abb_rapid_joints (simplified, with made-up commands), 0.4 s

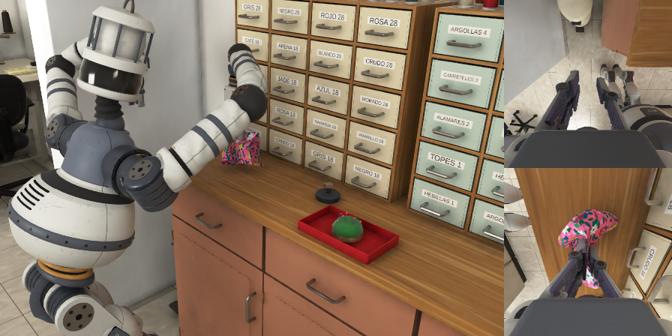R joints 145 14 84 72 -61 -101 -31, 452 -56 975, -1 0 -100, 100 0 -1, 2. L joints 170 61 75 104 -54 -115 48, 319 300 1030, 0 0 -100, 0 -100 0, 30. Torso joints 370. Camera -454 -1087 1462, 62 67 -40, 73 -68 0
T_ROB_R: MoveAbsJ [144.7,14.3,83.6,71.7,-61.4,-101.0,-31.4], v10, fine, tool0;
T_ROB_R: g_MoveTo 2.5;
T_ROB_L: MoveAbsJ [169.6,60.6,74.6,104.4,-54.2,-115.4,48.4], v10, fine, tool0;
T_ROB_L: g_MoveTo 29.8;
Set_torso [370.2];

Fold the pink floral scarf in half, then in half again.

T_ROB_R: MoveAbsJ [145.1,14.0,83.5,71.5,-61.3,-100.9,-31.3], v10, fine, tool0;
T_ROB_R: g_MoveTo 4.4;
T_ROB_L: MoveAbsJ [169.7,60.5,74.7,104.3,-54.1,-115.5,48.3], v10, fine, tool0;
